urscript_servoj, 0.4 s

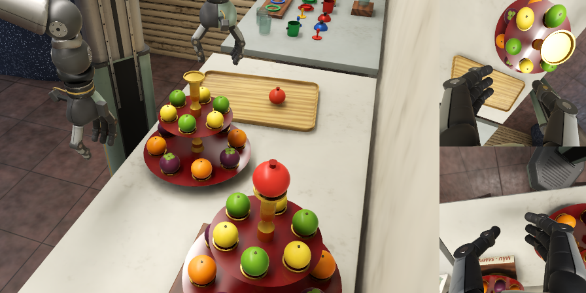R joints 99 55 -123 120 -65 -8 28, 419 -285 985, -1 0 -100, -54 84 1, 44, tips 0 -31 145, 23 29 146, 0 30 146, -23 29 146. L joints 126 17 -130 127 -48 13 -106, 402 86 1102, 0 0 -100, -49 -87 0, 70, tips 0 44 145, 23 -43 146, 0 -43 146, -23 -43 147. Torso joints 885. Base. Camera 1198 -473 1585, -63 45 -63, 58 82 0
servoj([1.7257, 0.9611, -2.1435, 2.0873, -1.1362, -0.1324, 0.4966]) # right
rq_move(167) # right
set_thumb([0.000, -0.031, 0.145]) # right
set_index([0.023, 0.029, 0.146]) # right
set_middle([0.000, 0.030, 0.146]) # right
set_ring([-0.023, 0.029, 0.146]) # right
servoj([2.2066, 0.2919, -2.2603, 2.2163, -0.8454, 0.2191, -1.8554]) # left
rq_move(114) # left
set_thumb([0.000, 0.044, 0.145]) # left
set_index([0.023, -0.043, 0.146]) # left
set_middle([0.000, -0.043, 0.146]) # left
set_ring([-0.023, -0.043, 0.147]) # left
set_torso([0.885])
set_base([0.000, 0.000, 0.0000])

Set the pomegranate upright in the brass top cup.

servoj([1.7248, 0.9629, -2.1445, 2.0877, -1.1353, -0.1339, 0.4954]) # right
rq_move(166) # right
set_middle([0.000, 0.031, 0.146]) # right
servoj([1.9829, 0.6417, -2.2105, 2.3228, -1.0659, -0.0141, -1.7859]) # left
rq_move(112) # left
set_middle([0.000, -0.043, 0.147]) # left
set_base([0.000, 0.000, 0.0003])
